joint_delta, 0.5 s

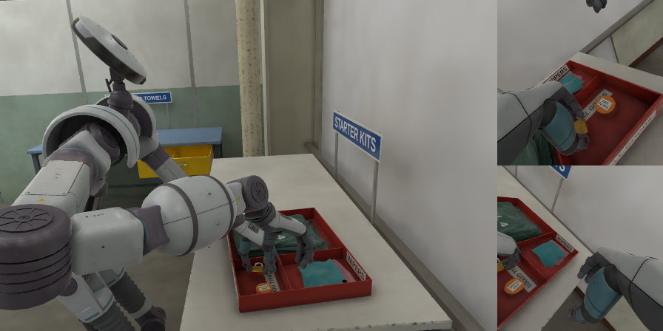R joints 52 86 -43 131 59 -53 38, 544 -358 1014, 0 0 -100, 97 26 0, 64, tips 21 16 153, 30 99 154, 6 100 155. L joints 48 18 -65 122 5 -95 56, 495 -124 852, -1 0 -100, -97 25 0, 35, tips 21 -28 153, 30 -84 154, 5 -83 155. Torso joints 509. Base. Camera 371 -1162 1539, 10 95 -29, 99 -12 -4

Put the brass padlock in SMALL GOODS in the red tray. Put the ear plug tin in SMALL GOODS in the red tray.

R499499499501497499502499t500499500i500500500m500500500 L491506493488490522505485t500485497i500508498m500507497 B500500500
